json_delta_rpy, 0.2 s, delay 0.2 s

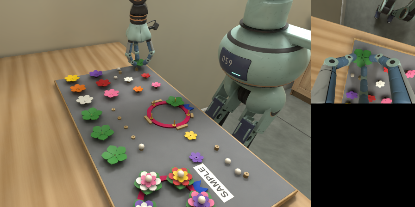R 362 -207 54, -5 -3 -100, 25 97 -4, 34, tips 0 -27 147, 20 14 146, -19 14 146. Base. Camera 752 558 437, -44 -70 -56, -86 50 5

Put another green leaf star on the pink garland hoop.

{"arm": {"position": {"x": 10.5, "y": 26.3, "z": 14.1}, "rotation": {"roll": 0.0, "pitch": -0.7, "yaw": -2.9}, "grip": 0.13}}
